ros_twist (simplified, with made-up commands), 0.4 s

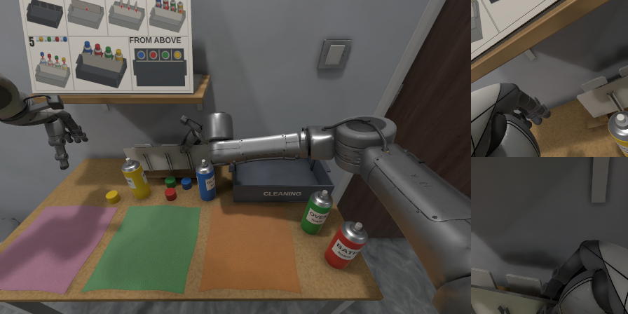R 710 193 135, -1 64 -77, 100 1 0, 0, tips 17 41 133, 24 57 135, 6 56 134, -12 54 131. L 550 432 244, 0 0 -100, -94 -34 0, 104, tips 9 10 133, 25 -112 135, 6 -113 135, -11 -113 131. Base. Head 0 38. Camera 142 3 543, 79 0 -62, 0 -100 0

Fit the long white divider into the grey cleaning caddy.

right_twist: {linear: {x: -0.004, y: -0.013, z: 0.025}, angular: {x: 0.09, y: -0.01, z: 0.00}}
right_gripper: {position: 0.000}
right_thumb: {thumb_x: 0.000, thumb_y: 0.000, thumb_z: 0.000}
right_index: {index_x: 0.000, index_y: 0.000, index_z: 0.000}
right_middle: {middle_x: 0.000, middle_y: 0.000, middle_z: 0.000}
right_ring: {ring_x: 0.001, ring_y: 0.003, ring_z: 0.002}
left_twist: {linear: {x: 0.000, y: 0.000, z: 0.000}, angular: {x: 0.00, y: 0.00, z: 0.00}}
left_gripper: {position: 0.104}
left_thumb: {thumb_x: 0.000, thumb_y: 0.000, thumb_z: 0.000}
left_index: {index_x: 0.000, index_y: 0.000, index_z: 0.000}
left_middle: {middle_x: 0.000, middle_y: 0.000, middle_z: 0.000}
left_ring: {ring_x: 0.000, ring_y: 0.000, ring_z: 0.000}
cmd_vel: {linear: {x: 0.000, y: 0.000}, angular: {z: 0.000}}
head: {pan: 0.00, tilt: 0.00}
